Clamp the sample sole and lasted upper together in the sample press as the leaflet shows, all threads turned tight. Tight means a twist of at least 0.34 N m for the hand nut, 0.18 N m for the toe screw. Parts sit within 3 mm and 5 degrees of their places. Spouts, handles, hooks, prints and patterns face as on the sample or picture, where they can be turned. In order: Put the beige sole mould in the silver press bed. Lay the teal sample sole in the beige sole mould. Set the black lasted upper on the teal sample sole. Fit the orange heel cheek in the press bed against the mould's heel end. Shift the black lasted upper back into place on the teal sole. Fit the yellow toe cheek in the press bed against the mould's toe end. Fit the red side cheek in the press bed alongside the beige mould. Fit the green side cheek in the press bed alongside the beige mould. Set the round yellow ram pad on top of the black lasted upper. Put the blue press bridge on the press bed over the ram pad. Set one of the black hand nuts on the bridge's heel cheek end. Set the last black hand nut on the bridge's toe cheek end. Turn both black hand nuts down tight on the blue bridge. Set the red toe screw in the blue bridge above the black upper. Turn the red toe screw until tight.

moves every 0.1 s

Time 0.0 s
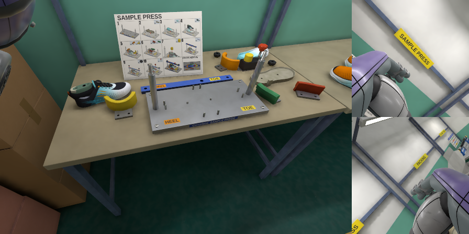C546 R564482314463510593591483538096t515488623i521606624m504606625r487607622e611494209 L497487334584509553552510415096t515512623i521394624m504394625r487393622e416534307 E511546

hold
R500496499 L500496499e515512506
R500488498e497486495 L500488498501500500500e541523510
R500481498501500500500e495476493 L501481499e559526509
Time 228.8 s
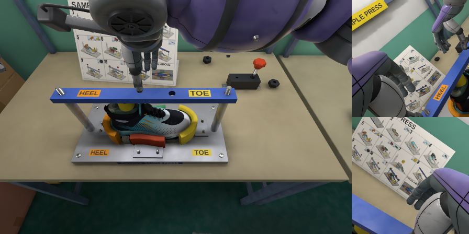C554 R476563324491600501497499600055t515512625i521582626m504582626r487582622e556525306 L418546303520594529447535423035t515478625i521428625m504428625r488428622e373535206 E500554

B513487479
B520479467
B526472457
B530467449
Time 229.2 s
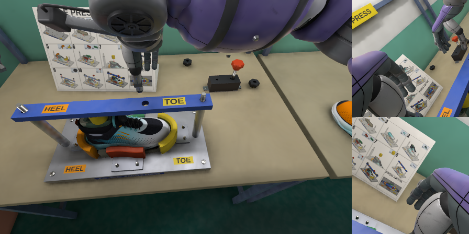C554 R477563324491600501497499600055t515512625i521582626m504582626r487582622e553525305 L418546303520594529447535423035t515478625i521428625m504428625r488428622e372535202 E500554

B533464444
B535462441
B534463443
B533464444
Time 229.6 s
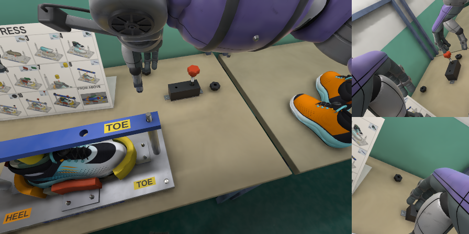C554 R476563324491600501497499600055t515512625i521582626m504582626r487582622e553525305 L418546303520594528447534423035t515478625i521428625m504428625r488428622e372535202 E500554

B529468450
B526472456
B520479467
B514486477
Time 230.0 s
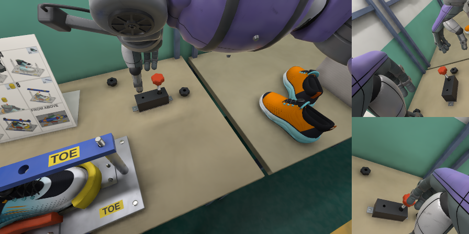C554 R476563324491600500497499600055t515512625i521582626m504582626r487582622e555525305 L418546303519594528447534423035t515478625i521428625m504428625r488428622e372535204 E500554

B506493489
hold
hold
hold
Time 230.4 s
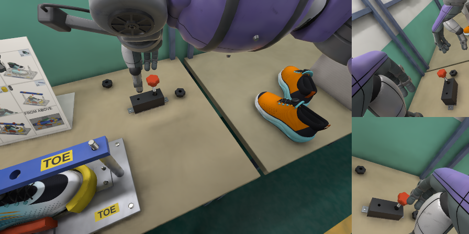C554 R476563324491600501497499600055t515512625i521582626m504582626r487582622e557525306 L418546303520594529447535423035t515478625i521428625m504428625r488428622e373535206 E500554

hold
hold
hold
hold
hold
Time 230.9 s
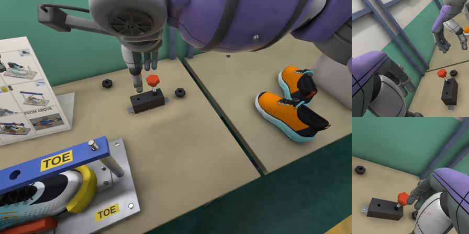C554 R476563324491600501497499600055t515512625i521582626m504582626r487582622e557525306 L418546303520594529447535423035t515478625i521428625m504428625r488428622e373535206 E500554

R506499500502499500500 L501505506500499500500t500502500i500499500m500498500r500498500
R515497499505498500500 L501510514499498501500t500507500i500493500m500493500r500492500
R529495499509496500500 L503519527497495501500t500512500i500488500m500488500r500487500
R540493499513493500500 L504527538497493502500t500516500i500484500m500484500r500484500
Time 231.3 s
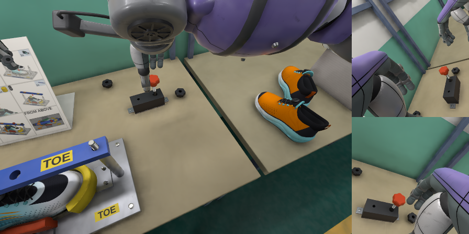C554 R482562324491599507494492600055t515512625i521582626m504582626r487582622e563525305 L418550309518594528449533421048t515485625i521421625m504421625r488420622e372533211 E500554

R550492501514492500500e559500479 L505533545497492502500t500517500i500484500m500484500r500484500
R554491504514491500500e566501470 L505535548497492502500
R554491509511491500500e567503461 L504535548498491502500
R554491512509492500500e566504453 L504535548498491502500
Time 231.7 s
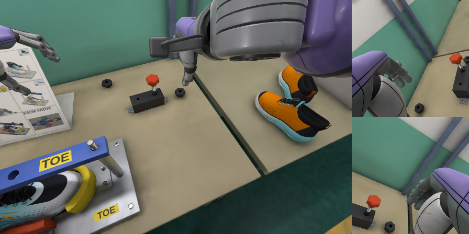C554 R503558326489596525482474595055t515512625i521582626m504582626r487582622e588525293 L420564327513596525457528414081t515501625i521406625m504406625r488405622e370530228 E500554

R556492513506492500500 L504536549498491502500
R556493511504492500500 L504537548498491501500
R555492504502492500500 L504536548497491502500
R555492496502492499500 L504535549496491502500
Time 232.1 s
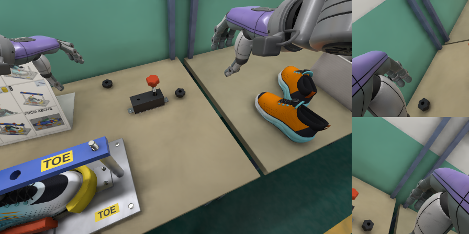C554 R525555330485594529472468590055t515512625i521582626m504582626r487582622e611528271 L421579346508597522467523408081t515502625i521405625m504405625r488404622e373531249 E500554

R555492487501493499500 L504535550495491502500e520506554
R553493481500493499500 L503535549493491502500e525506554
R552492476499493499500 L503535550491491503500e532507556
R549492475499492498500 L504534549490491503500e538510555
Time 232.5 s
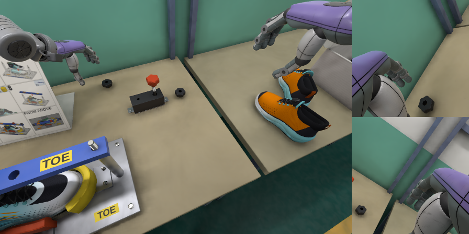C554 R546552323484594529462467587055t515512625i521582626m504582626r487582622e622528242 L423593366504599512478513403081t515502625i521405625m504405625r488404622e382533271 E500554

R549492473500492498500 L504537546490492503500e542513550
R547493470501491499500 L503538538491493502500e542516542
R543491469502491500500e495508443 L501531522495495502500
R539492469502491500500 L500523509498498501500
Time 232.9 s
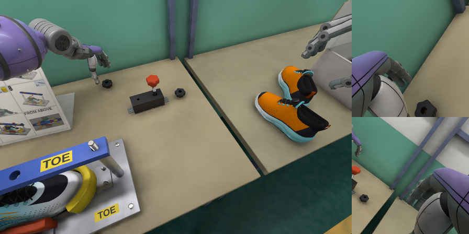C554 R565548312482594528452466581055t515512625i521582626m504582626r487582622e622530216 L424607380501600500487500401081t515502625i521405625m504405625r488404622e398539287 E500554

R529495476501493499500 L498513502
R519497484500495499500
R508499494
R503500498
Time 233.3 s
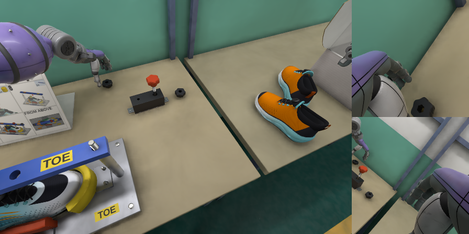C554 R574546305480594529446465577055t515512625i521582626m504582626r487582622e620532207 L424611381500600500487500401081t515502625i521405625m504405625r488404622e399541288 E500554

hold
hold
hold
L500505500t500499500i500503500m500503500r500502500
L500512500t500493500i500508500m500509500r500508500
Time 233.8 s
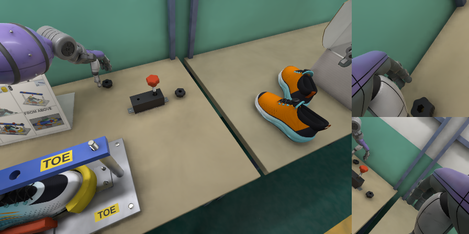C554 R574547305480594528446466577055t515512625i521582626m504582626r487582622e620532207 L424612381500600500487500401079t515501625i521407625m504407625r488406622e399541288 E500554

L500518499500499500500t500490500i500512500m500512500r500512500
L501521499t500490500i500512500m500512500r500512500
L501518500t500490500i500512500m500512500r500512500
L500513500t500491500i500512500m500512500r500512500
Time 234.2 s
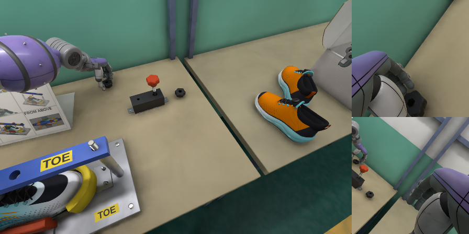C554 R574547305480594528446466577055t515512625i521582626m504582626r487582622e620532207 L424619381500600500488500401050t515488625i521423625m504423625r488421622e401545289 E500554

L500507500t500491500i500512500m500512500r500512500
L500503500t500491500i500507500m500510500r500511500
Lt500490500i500506500m500498500r500505500
Lt500496499i500503499m500501499r500505500
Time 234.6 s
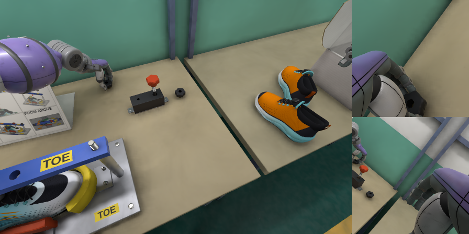C554 R574547305480594528446466577055t515512625i521582626m504582626r487582622e620532207 L424620381500600500488500401037t515481625i521431626m504429625r488433622e401546289 E500554

Lt501486496i500509497m500505498
Lt503476493i500515495m500510497
Lt502480495i500511497m500507498
Lt502482496
Lm501505499
hold
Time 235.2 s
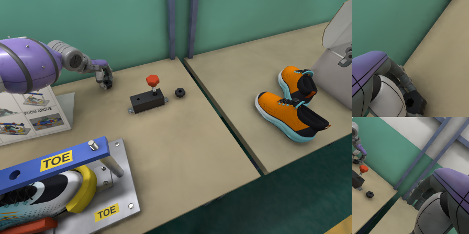C554 R574547305480594528446466577055t515512625i521582626m504582626r487582622e620532207 L424620381500600500488500401034t515481624i521432625m504431625r488436622e401546289 E500554

hold
hold
hold
hold
L500495500
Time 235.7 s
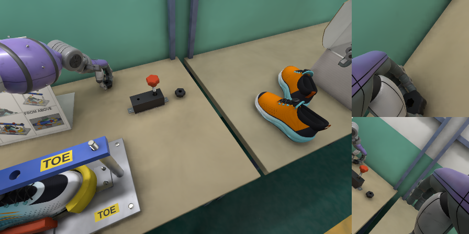C554 R574547305480594528446466577055t515512625i521582626m504582626r487582622e620532207 L424620381500600500488500401034t515481624i522432625m504431625r488436622e401546289 E500554

L500489500
L500479501
L500473501
L500473500t502481496i499512497m500507498e494484498
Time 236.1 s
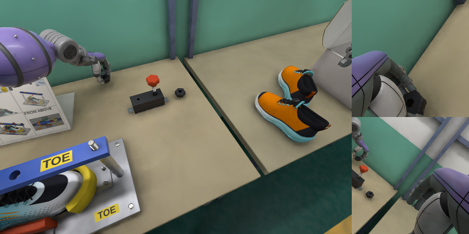C554 R574547305480594528446466577055t515512625i521582626m504582626r487582622e620532207 L424612381500600500488500401034t515480624i522432625m504431625r488436622e400543288 E500554

L500480499t502478495i499513497
L499488500t502475494i499515496m500508497
L500496500t503474493i499516495
Lt503472492i499519494m500511496r500502500
Lm501511497r500503500
